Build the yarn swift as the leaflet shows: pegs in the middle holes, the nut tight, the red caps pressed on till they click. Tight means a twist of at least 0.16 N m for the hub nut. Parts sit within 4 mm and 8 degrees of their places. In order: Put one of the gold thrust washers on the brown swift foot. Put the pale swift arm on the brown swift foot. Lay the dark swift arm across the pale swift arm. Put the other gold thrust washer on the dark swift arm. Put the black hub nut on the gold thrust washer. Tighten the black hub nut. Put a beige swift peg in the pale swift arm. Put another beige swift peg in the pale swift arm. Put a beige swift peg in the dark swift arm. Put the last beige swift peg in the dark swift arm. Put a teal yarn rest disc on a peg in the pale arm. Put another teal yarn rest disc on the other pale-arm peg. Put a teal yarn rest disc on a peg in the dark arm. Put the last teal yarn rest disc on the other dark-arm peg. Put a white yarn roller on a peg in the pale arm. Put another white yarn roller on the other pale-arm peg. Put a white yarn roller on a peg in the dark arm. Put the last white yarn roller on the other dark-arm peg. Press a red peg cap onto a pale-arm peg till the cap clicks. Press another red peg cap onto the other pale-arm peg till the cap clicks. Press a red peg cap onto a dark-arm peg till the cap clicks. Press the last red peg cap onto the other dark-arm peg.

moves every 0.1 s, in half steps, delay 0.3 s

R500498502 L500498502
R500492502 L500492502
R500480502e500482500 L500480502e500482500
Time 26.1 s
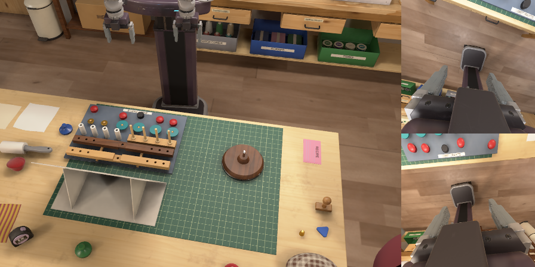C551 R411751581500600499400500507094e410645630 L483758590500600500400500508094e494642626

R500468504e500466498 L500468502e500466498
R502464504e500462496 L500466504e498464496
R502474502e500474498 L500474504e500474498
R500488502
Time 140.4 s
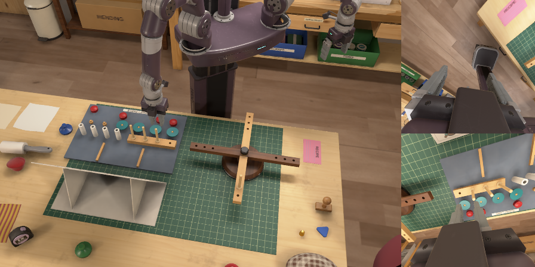C551 R452785492501600500402501521028e466661510 L637751555500600500409500459094e607634573

R498514502
hold
R500500502500500500500
hold
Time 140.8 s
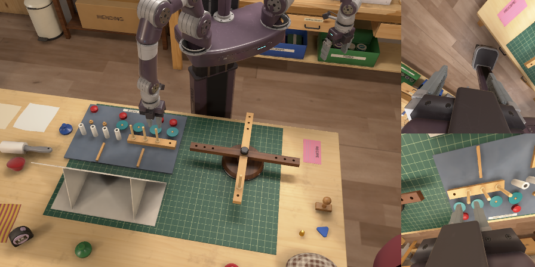C551 R450791493500600500402500518028e462667509 L637751554500600500409500459094e607634573

hold
hold
hold
R502500500
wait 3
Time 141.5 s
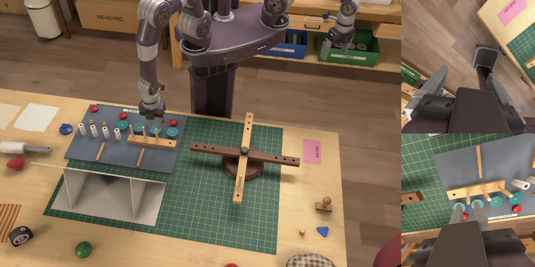C551 R450792493500600500402500518028e461668509 L637751554500600500409500459094e607634573

R500506502
R500516502
R500532504
R500546504
R500552502
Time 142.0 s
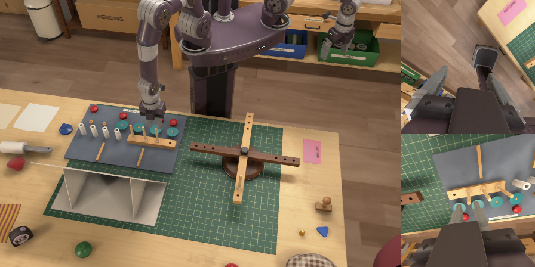C551 R450793493500600500402500518028e461668508 L637751555500600500409500459094e607634573

R500550502
R500542502
R500532502
R500520502e502522502 Le500500502
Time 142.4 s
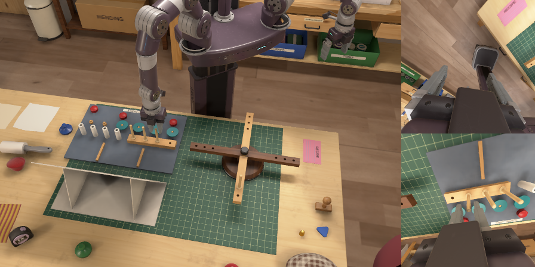C551 R450802493500600500402500518028e459676505 L637751554500600500409500459094e607634573

R500512502500500500472e504514506
Re502506502
hold
R500500500
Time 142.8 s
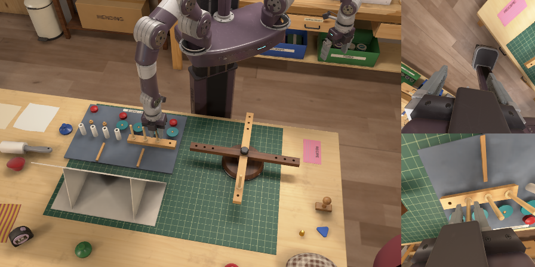C551 R450810493500600500402500518028e457684503 L637751554500600500409500459094e607634573

R500498500
R500490500
R500480502
R502466502
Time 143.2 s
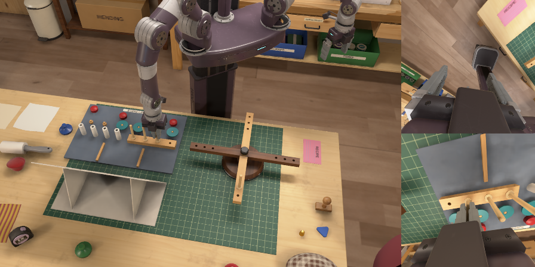C551 R450810494500600500402500518009e458685504 L637751554500600500409500459094e606634574

R506452500
R520442491500508500500
R539438481500516500500
R563446466500526500500
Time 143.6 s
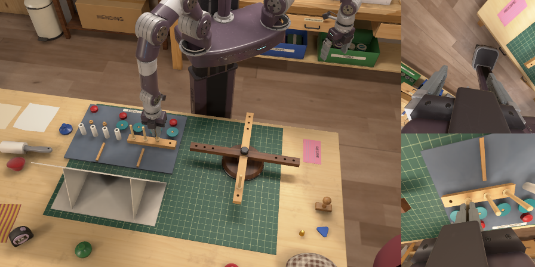C551 R450805493500600500402500518009e458681505 L637751554500600500409500459094e606634574

R585456452500534498500
R601468445500540498500
R611476447500546498500
R617476455500550498500
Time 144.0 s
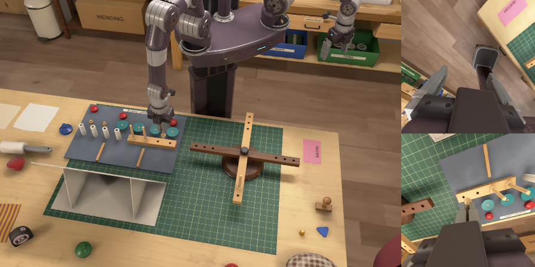C551 R463792486499600500407499536009e472668504 L637751555500600500409500459094e606634574

R621476467500550498500
R622474483500554498500
R626474497498556498500
R624474517498556496500
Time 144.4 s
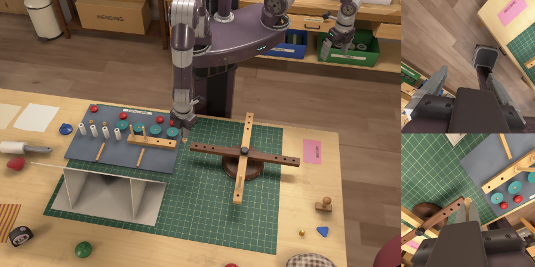C551 R484787477498600500422499562009e485665501 L637751554500600500409500459094e606634574

R619474535500556496500
R613474551500554498500
R606476565500552498500
R598476579500550496500
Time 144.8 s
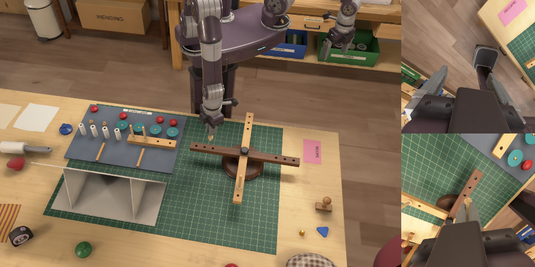C551 R511782477499600499453500589009e503661504 L638751554500600500409500459094e606634574

R590478584502548496500
R580484582502542498500e539490555 Le502500500
R568492574502536498500
R554504561502530498500
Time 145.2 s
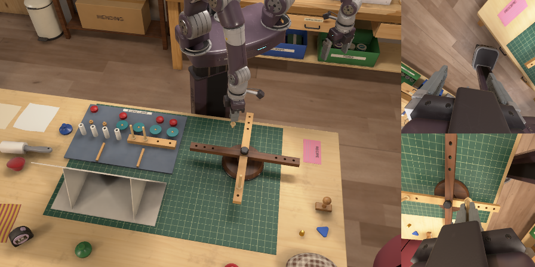C551 R533777492499600499490501599009e516656514 L638751554500600500409500459094e606634574

R541514547502522498500
R523524529502514498500
R508530512
R500526504
